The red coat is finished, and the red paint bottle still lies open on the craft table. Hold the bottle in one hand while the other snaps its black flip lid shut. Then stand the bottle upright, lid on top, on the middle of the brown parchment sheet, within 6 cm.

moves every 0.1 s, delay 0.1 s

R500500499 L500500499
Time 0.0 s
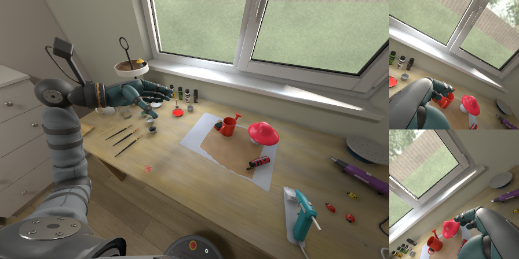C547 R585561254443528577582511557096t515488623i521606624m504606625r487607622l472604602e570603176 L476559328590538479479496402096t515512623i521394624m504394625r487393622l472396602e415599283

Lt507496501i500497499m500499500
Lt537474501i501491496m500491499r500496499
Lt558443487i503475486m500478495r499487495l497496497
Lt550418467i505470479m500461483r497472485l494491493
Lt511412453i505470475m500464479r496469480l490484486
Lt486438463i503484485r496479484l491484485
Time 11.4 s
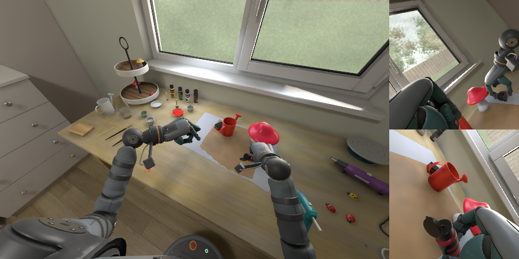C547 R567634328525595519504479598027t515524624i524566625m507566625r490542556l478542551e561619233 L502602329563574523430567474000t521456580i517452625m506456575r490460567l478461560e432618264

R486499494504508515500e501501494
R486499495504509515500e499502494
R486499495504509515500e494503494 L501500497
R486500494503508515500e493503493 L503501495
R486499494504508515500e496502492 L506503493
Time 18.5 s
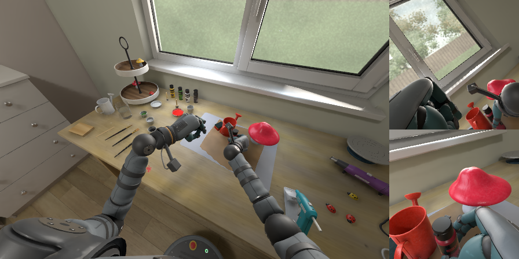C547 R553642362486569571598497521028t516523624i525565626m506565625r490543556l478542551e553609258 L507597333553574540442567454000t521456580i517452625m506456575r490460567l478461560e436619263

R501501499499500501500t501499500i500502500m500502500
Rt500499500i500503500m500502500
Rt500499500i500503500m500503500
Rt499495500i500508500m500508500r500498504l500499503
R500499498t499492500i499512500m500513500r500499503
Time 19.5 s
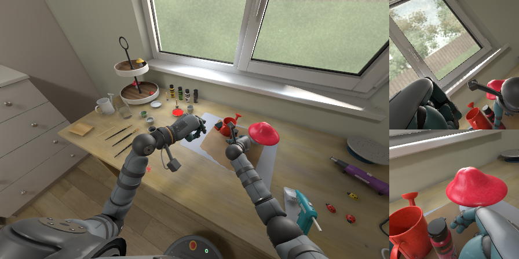C547 R554640359485571569598500521067t516506625i524588626m506587626r490541563l478540556e555611255 L507597333553574540442567454000t521456580i517452625m506456575r490460567l478461560e436619263

R504480470r500500502e516507481
R503477466r500500502l501500501e520505481
R502474463r500499501e518504481
R501474464r500499501e513504482
R501477468l500499501e510503486
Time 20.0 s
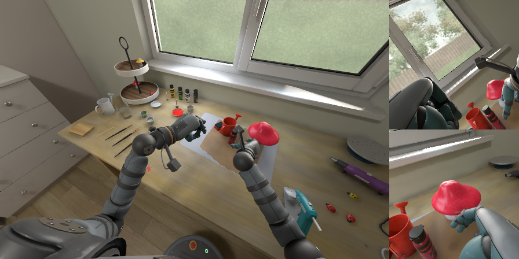C547 R555629343485570569598499521069t515505624i524588625m506588626r490541566l479540559e563615244 L507597333553574540442567454000t521456580i517452625m506456575r490460567l478461560e436619263

R501483477e507501491
R500489485
R500495492
hold
hold
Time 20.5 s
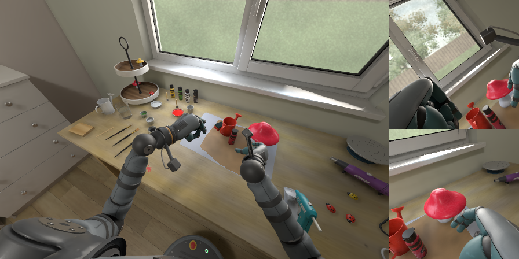C547 R555621332485570569598500521069t515505624i524588625m506588626r490540566l478539560e567616238 L507597334553574540442567454000t521456580i517452625m506456575r490460567l478461560e436619264

hold
hold
hold
hold
hold
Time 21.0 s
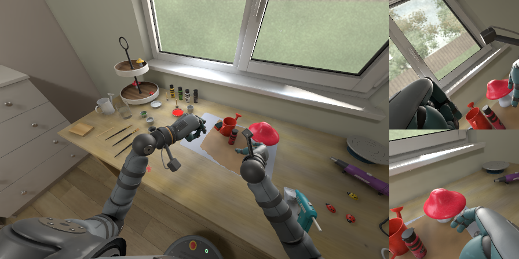C547 R555621332485571569598500521069t515505624i524588625m506588626r490540566l478539560e567616238 L507597333553574540442567454000t521456580i517452625m506456575r490460567l478461560e436619264

R500499499
hold
hold
hold
hold
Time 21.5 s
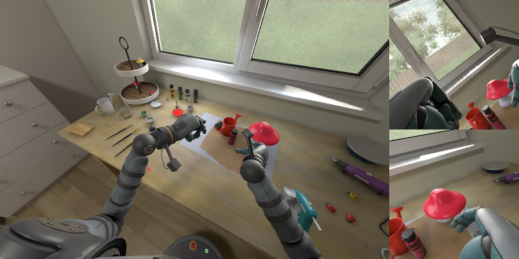C547 R555621332485571569598500521069t515505624i524588625m506588626r490540566l478539560e567616238 L507597333553574540442567454000t521456580i517452625m506456575r490460567l478461560e436619264

done
